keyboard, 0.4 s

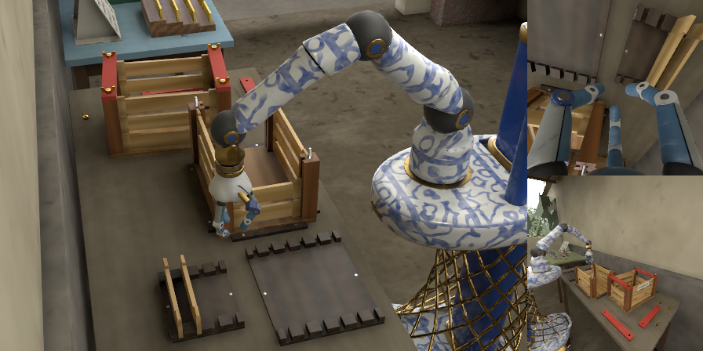R -70 1002 1175, 0 100 0, -100 0 -2, 36, tips 0 -26 147, 22 13 147, -23 13 147. Base. Camera 1953, 0 59 80, 100 0 0

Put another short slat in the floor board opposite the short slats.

> x1 B 23 1 0.0
